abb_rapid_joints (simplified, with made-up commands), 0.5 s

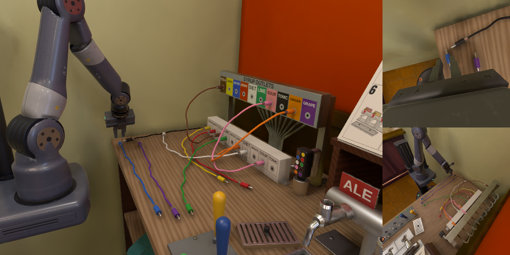R joints -34 26 115 52 32 -99, 326 293 939, 0 50 -87, 100 1 0, 20. Torso joints 518. Base. Camera 164 -813 1335, 38 86 -32, 91 -41 0
MoveAbsJ [-34.3,26.1,115.0,51.6,31.6,-99.2], v10, fine, tool0;
g_MoveTo 19.6;
Set_torso [517.8];
Set_base [0.0,0.0,0.0];

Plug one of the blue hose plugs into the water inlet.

MoveAbsJ [-34.4,32.5,114.6,59.7,28.7,-109.8], v80, fine, tool0;
Set_base [-0.1,0.0,0.0];
